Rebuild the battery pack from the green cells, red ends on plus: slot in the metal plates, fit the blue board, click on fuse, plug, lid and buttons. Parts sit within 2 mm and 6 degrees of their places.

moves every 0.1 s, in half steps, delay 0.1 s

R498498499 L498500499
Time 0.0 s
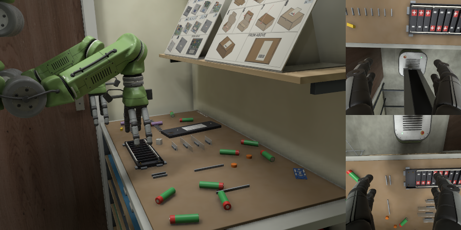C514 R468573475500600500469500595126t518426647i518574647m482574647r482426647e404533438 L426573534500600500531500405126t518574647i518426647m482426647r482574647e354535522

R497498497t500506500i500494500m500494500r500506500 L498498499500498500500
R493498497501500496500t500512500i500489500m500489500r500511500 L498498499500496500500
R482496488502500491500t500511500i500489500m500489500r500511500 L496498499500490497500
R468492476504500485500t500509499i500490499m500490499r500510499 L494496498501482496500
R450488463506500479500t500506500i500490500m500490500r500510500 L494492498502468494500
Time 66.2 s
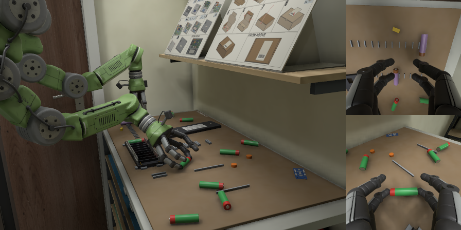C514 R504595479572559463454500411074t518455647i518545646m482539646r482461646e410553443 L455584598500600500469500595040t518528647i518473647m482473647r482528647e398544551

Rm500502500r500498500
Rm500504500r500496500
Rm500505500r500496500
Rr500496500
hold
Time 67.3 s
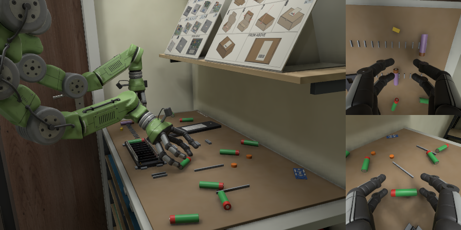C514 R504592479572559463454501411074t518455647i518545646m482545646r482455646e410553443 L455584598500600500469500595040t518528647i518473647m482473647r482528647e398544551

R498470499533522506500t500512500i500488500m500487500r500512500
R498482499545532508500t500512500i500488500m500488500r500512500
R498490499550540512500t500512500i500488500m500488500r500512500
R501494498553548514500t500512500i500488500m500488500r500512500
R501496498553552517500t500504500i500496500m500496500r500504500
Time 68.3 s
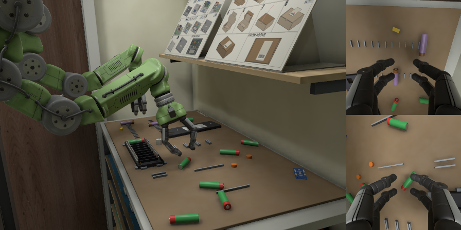C514 R503588479530594484405529487027t518479646i518523646m482522646r482478646e420548448 L455584598500600500469500595040t518528647i518473647m482473647r482528647e398544551

R500508497530562527500t500501500i500499500m500500501r500501500
R500508497523556526500t500504499i500495499m500495499r500505499
R500508497518548522500t500498501i500502501m500502501r500497501
R500510497512534517500t500498501i500502501r500497501
R498514499508522512500
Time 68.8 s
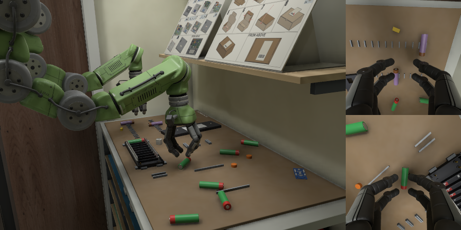C514 R502591480504600497408505539021t518481646i518518646m482518646r482482646e431546450 L455584598500600500469500595040t518528647i518473647m482473647r482528647e398544551

R498512499505512507500
R497510497
hold
hold
hold
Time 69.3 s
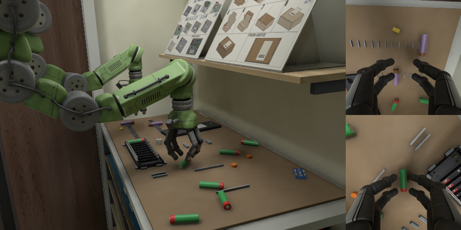C514 R502593479500600500411500546024t518480647i518520646m482520646r482479646e433547450 L455584597500600500469500595040t518528647i518473647m482473647r482528647e398544551

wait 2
R500510500
R499520502500498500500t500503500i500498500m500498500r500502500
R499526502t500505500i500496500m500496500r500504500
R498524499t500505500i500495500m500496500r500504500
Rt500505500i500495500m500496500r500504500
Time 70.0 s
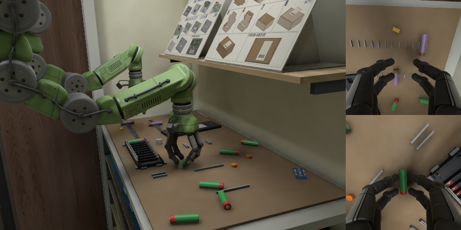C514 R502598480500600500411500545018t518484647i518518646m482517646r482482646e433548450 L455584597500600500469500595040t518528647i518473647m482473647r482528647e398544551

R498504499t500501500i500495500m500496500r500504500
R498500499i500501500m500501500r500505500
Rt500502499i500498499m500498499r500501499
Rt500508497i500491496m500491497r500508497
Rt500513495i500482493m500483493r500515494
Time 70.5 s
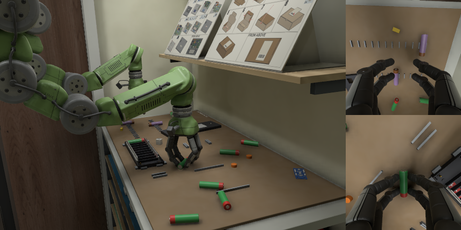C514 R502599480500600500411500545015t518485647i518516647m482516646r482485646e432549450 L455584597500600500469500595040t518528647i518473647m482473647r482528647e398544551

Rt500515494i500479491m500480491r500519492
hold
hold
R498496499
R498490499
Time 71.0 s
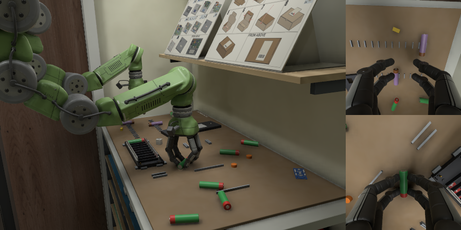C514 R502599480500600500411500545012t518487646i518515646m482515646r482486646e432549450 L455584597500600500469500595040t518528647i518473647m482473647r482528647e398544551

R496478502
R492468507501504498500
R478460521503510500500
R463460540506518502500
R447468560509528505500
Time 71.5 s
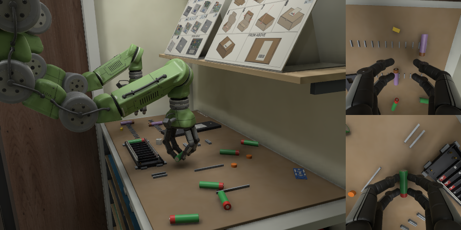C514 R500592483500600501413500549012t518487646i518515646m482515646r482486646e432547450 L455584597500600500469500595040t518528647i518473647m482473647r482528647e398544551

R435480574511534506500
R428490583511538506500
R423494589511540509500
R422496591512542510500
R422498591512542510500
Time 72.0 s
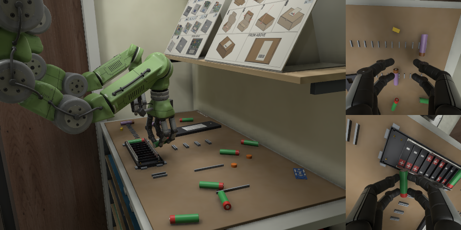C514 R482588504497599510433490574012t518487646i518515646m482515646r482486646e426549453 L455584598500600500469500595040t518528647i518473647m482473647r482528647e398544551

R424502588512540510500
R428504583511538512500
R437504572510534510500
R445504561508528509500
R461508543507518508500
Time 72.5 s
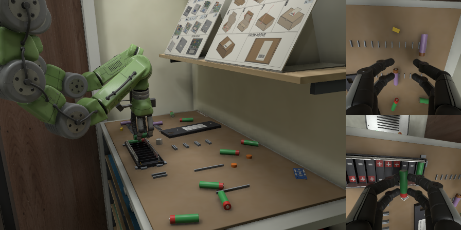C514 R466589524494598519460480590012t518487646i518515646m482515646r482486646e422554457 L455584598500600500469500595040t518528647i518473647m482473647r482528647e398544551

R477514525506512505500
R490512510
R497508500
hold
hold
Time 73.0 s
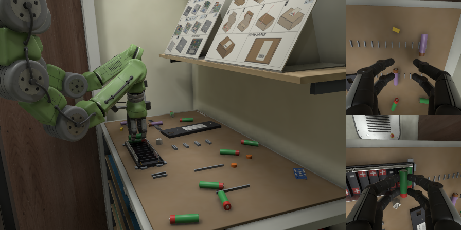C514 R460592531493597523470476592012t518487646i518515646m482515646r482486646e421556458 L455584598500600500469500595040t518528647i518473647m482473647r482528647e398544551

hold
R498500499
hold
hold
hold
R497502495503500490500
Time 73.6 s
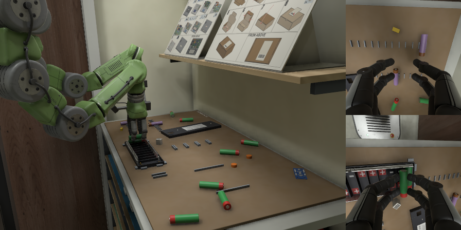C514 R460592531493597523470476592012t518487646i518515646m482515646r482486646e421557458 L455584598500600500469500595040t518528647i518473647m482473647r482528647e398544551

R495506493507498482500
R494506495505498484500
R497504497505500491500
R497506497
R495506496499500502500
